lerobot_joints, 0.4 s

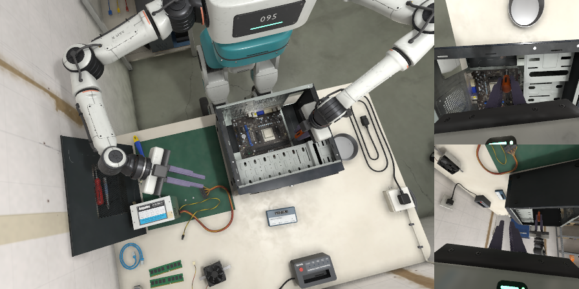R joints 80 77 -80 87 141 -60 -70, 531 -305 1019, 36 77 -53, -91 42 0, 16. L joints 113 22 -131 104 -72 53 163, 433 106 852, 0 -5 -100, 100 10 -1, 20. Torso joints 347. Base. Camera 609 -260 1802, -22 5 -97, 25 97 -1
{"right_j1.pos": 79.8, "right_j2.pos": 76.6, "right_j3.pos": -80.2, "right_j4.pos": 87.2, "right_j5.pos": 140.5, "right_j6.pos": -60.4, "right_j7.pos": -69.7, "right_grip.pos": 12, "left_j1.pos": 113.2, "left_j2.pos": 22.5, "left_j3.pos": -130.8, "left_j4.pos": 103.8, "left_j5.pos": -71.8, "left_j6.pos": 53.2, "left_j7.pos": 163.0, "left_grip.pos": 16, "t1.pos": 346.5, "forward.pos": 0.0, "left.pos": 0.0, "turn_left.pos": 0.0}

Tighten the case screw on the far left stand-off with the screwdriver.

{"right_j1.pos": 79.8, "right_j2.pos": 76.6, "right_j3.pos": -80.3, "right_j4.pos": 87.1, "right_j5.pos": 140.5, "right_j6.pos": -60.5, "right_j7.pos": -69.7, "right_grip.pos": 12, "left_j1.pos": 112.4, "left_j2.pos": 22.6, "left_j3.pos": -130.6, "left_j4.pos": 104.0, "left_j5.pos": -72.9, "left_j6.pos": 53.1, "left_j7.pos": 158.8, "left_grip.pos": 0, "t1.pos": 346.5, "forward.pos": 0.0, "left.pos": -0.1, "turn_left.pos": 0.0}
